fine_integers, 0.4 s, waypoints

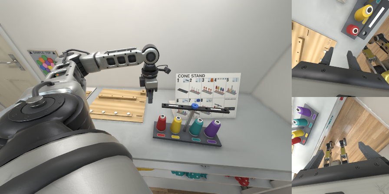R 374 -152 364, 0 0 -100, 0 -100 0, 110. L 361 348 222, 1 0 -100, -54 -84 -1, 44. Base. Head 49 38. Camera 96 66 528, 51 60 -62, 76 -65 0
37410,-15202,36393,-31395,3,21,11000,36074,34761,22177,-30128,8786,-128,4405,0,0,0,8631,6634

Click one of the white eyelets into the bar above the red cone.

37394,-15197,36400,-31404,2,12,11000,29917,43888,17478,-31354,1983,-137,4404,-1,-2,-2,8627,6634
